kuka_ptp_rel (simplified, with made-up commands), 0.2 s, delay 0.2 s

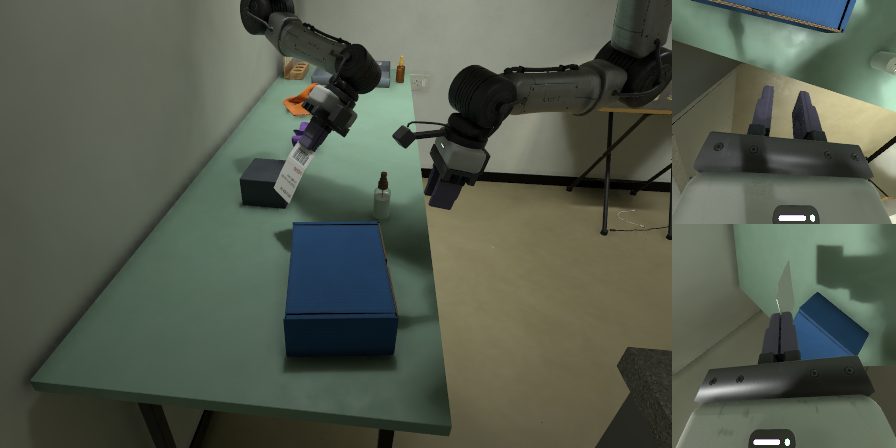R joints 0 45 -81 128 -35 -90 12, 200 -192 1008, 64 -17 -75, -71 22 -67, 0. L joints -34 5 -24 128 -4 -83 -24, 179 98 992, 15 -16 -97, -72 -70 0, 26. Torso joints 632. Base. Camera 766 390 1355, -62 -55 -56, -67 74 1

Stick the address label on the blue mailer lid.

R: PTP_REL {A1 4.47, A2 -1.62, A3 -2.27, A4 -0.83, A5 2.51, A6 3.11, A7 -6.08}
R: GRIP(0.4)
L: PTP_REL {A1 0.02, A2 0.00, A3 0.00, A4 -0.27, A5 0.02, A6 0.25, A7 0.02}
SET_torso({t1 1.5})
